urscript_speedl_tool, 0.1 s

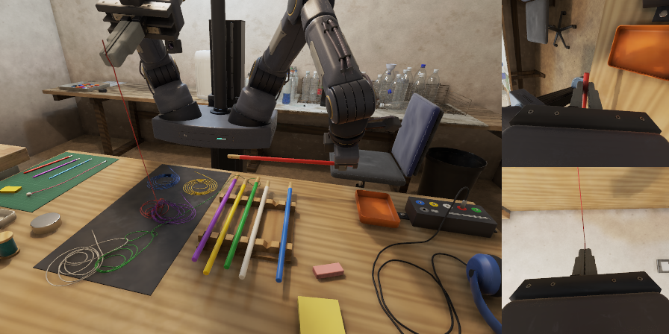R -185 30 396, -20 54 -82, 98 6 -20, 0. L 234 285 613, 24 80 55, -9 58 -81, 9. Camera 368, 1 44 90, 100 -2 0

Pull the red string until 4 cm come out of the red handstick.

speedl(in_tool([0.000, 0.000, 0.000, 0.00, 0.00, 0.00]), a=5) # right
rq_move(255) # right
speedl(in_tool([0.000, 0.000, 0.000, 0.00, 0.00, 0.00]), a=5) # left
rq_move(241) # left
